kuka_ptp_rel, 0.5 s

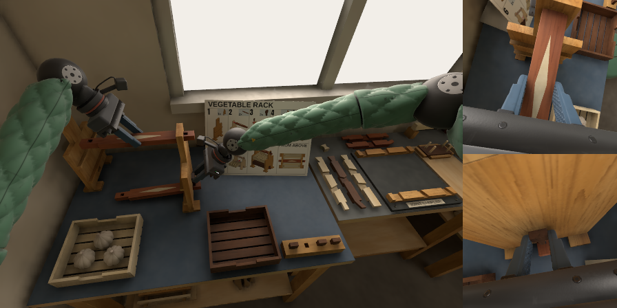R joints 100 5 -121 81 -45 24 141, 823 298 92, 5 68 -73, 100 -8 0, 25. L joints 71 57 -51 84 105 -100 -65, 834 448 292, -3 -50 -87, -100 7 0, 37. Torso joints 642. Camera 327 294 711, 67 -17 -72, -22 -98 2

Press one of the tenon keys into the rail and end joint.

R: PTP_REL {A1 -0.91, A2 -0.32, A3 -0.26, A4 -0.57, A5 -0.12, A6 -0.42, A7 -0.47}
R: GRIP(0.0)
L: GRIP(0.0)
